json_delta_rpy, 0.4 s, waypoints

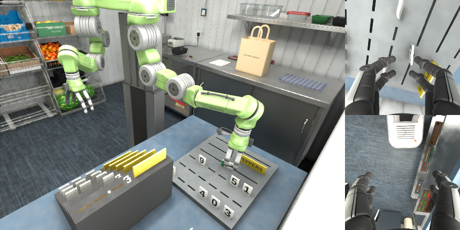R 314 -48 162, 0 0 -100, 0 100 0, 126, tips 18 -74 147, 18 74 147, -18 74 147, -18 -74 147. L 156 719 91, 0 -4 -100, -100 -9 1, 39, tips 19 33 147, 18 -23 147, -18 -23 147, -18 24 147. Base. Camera 814 840 678, -72 -46 -52, -56 83 4

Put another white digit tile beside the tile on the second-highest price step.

{"right": {"position": {"x": -0.1, "y": 0.1, "z": 0.0}, "rotation": {"roll": -0.1, "pitch": 0.0, "yaw": 0.0}}, "left": {"position": {"x": -14.8, "y": 9.3, "z": -6.0}, "rotation": {"roll": -8.5, "pitch": -0.6, "yaw": 0.4}, "grip": 0.16, "thumb": {"thumb_x": 0.0, "thumb_y": -10.9, "thumb_z": -1.0}, "index": {"index_x": 0.0, "index_y": 10.4, "index_z": -2.0}, "middle": {"middle_x": 0.0, "middle_y": 10.7, "middle_z": -2.0}, "ring": {"ring_x": 0.0, "ring_y": -10.8, "ring_z": -2.0}}, "base": {"forward": -0.1, "left": 0.0, "turn_left": 0.0}}
